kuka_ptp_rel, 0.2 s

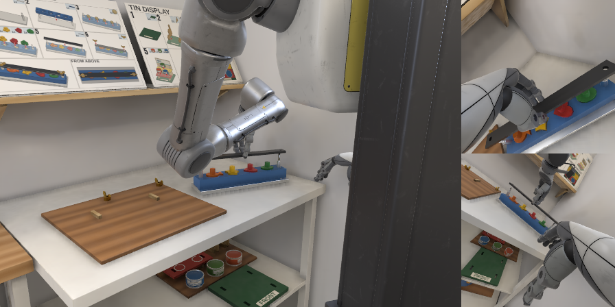R joints -34 13 -29 133 -4 -41 1, 357 -160 61, 31 12 -94, 88 33 34, 104, tips 9 -10 133, 25 112 135, 7 113 135, -11 113 131. L joints 31 12 -48 98 -2 -92 65, 618 33 114, 0 0 -100, -99 -16 0, 21, tips 15 -31 134, 26 -69 135, 8 -69 135, -11 -47 60. Torso joints 902. Base. Camera -485 400 415, 93 -27 -25, -28 -96 2

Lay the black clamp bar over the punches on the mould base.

L: PTP_REL {A1 -0.41, A2 -0.17, A3 -0.05, A4 -0.42, A5 -1.06, A6 0.47, A7 0.96}
L: GRIP(6.5)
